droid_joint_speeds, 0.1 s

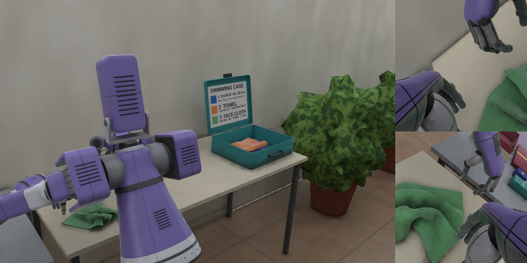R joints 99 25 -77 89 83 -79 -32, 497 -24 108, 3 -32 -95, -4 95 -32, 42, tips 15 19 124, 21 76 125, 4 76 125, -12 77 122. L joints 79 57 -74 131 30 -75 69, 450 148 76, 1 0 -100, -99 11 -1, 39, tips 15 -20 124, 21 -74 125, 4 -74 125, -13 -74 122. Torso joints 427. Base. Camera -941 529 922, 73 -60 -33, -63 -78 3

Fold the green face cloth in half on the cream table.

[-0.01, -0.20, -0.06, -0.30, 0.10, -0.13, -0.51, 0.59, 0.000, -0.046, 0.000, 0.000, 0.013, 0.000, 0.000, 0.000, 0.000, 0.000, 0.000, 0.000, -0.12, 0.00, -0.04, -0.05, -0.15, 0.10, 0.03, 0.64, 0.000, 0.037, 0.000, 0.000, -0.016, 0.000, 0.000, 0.000, 0.000, 0.000, 0.000, 0.000, 0.000, 0.000, 0.000, 0.00]
